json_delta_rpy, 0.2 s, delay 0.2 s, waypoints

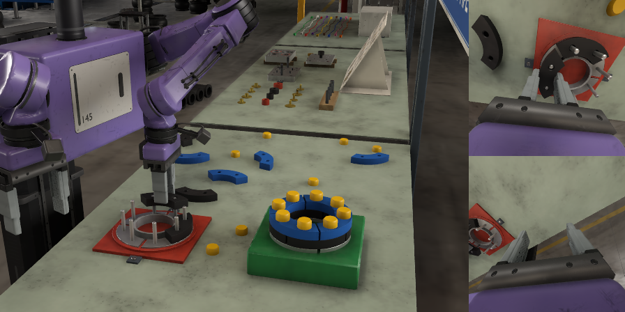R 350 -421 181, 0 0 -100, -16 -99 0, 76. L 333 -65 68, 0 0 -100, 25 -97 0, 32. Base. Camera 1011 -991 595, -45 82 -36, 88 48 0

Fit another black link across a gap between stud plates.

{"right": {"position": {"x": -0.3, "y": 0.0, "z": 0.3}, "rotation": {"roll": -0.1, "pitch": -0.2, "yaw": 0.0}}, "left": {"position": {"x": 0.2, "y": -0.3, "z": -12.3}, "rotation": {"roll": -0.2, "pitch": -0.1, "yaw": -0.4}, "grip": 0.21}, "base": {"forward": 0.8, "left": 0.0, "turn_left": 0.0}}
